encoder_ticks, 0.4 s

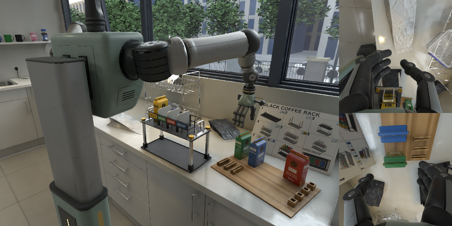R joints 102 37 -127 64 -68 21 -44, 636 -387 232, -1 0 -100, -95 31 1, 103, tips 0 -61 145, 23 59 147, 0 60 147, -23 60 147. L joints 120 48 -133 85 -72 21 -69, 572 411 315, 0 1 -100, 98 -20 -1, 21, tips 0 20 145, 23 -18 146, 0 -18 147, -23 -18 147. Torso joints 870. Base. Camera -452 -660 661, 77 54 -34, 57 -82 -2
3212,2471,609,2780,1279,2290,1553,103,0,-61,145,23,59,147,0,60,147,-23,60,147,3419,2595,529,3018,1228,2287,1268,21,0,20,145,23,-18,146,0,-18,147,-23,-18,147,870,0,0,2048

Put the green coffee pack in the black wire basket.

3159,2469,616,2754,1320,2273,1555,104,0,-61,145,23,60,147,0,60,147,-23,60,147,3417,2596,529,3019,1229,2285,1269,21,0,21,145,23,-17,146,0,-19,147,-23,-18,147,872,0,0,2048
